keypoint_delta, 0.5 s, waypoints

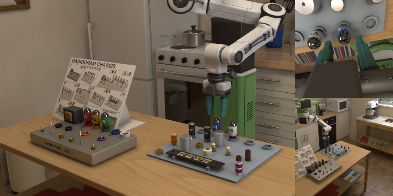R 239 502 1520, 0 100 0, -74 0 67, 46. Base. Camera 608, -1 27 96, 100 5 0

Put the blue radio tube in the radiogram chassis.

R500544502483499513515499483 B500500500
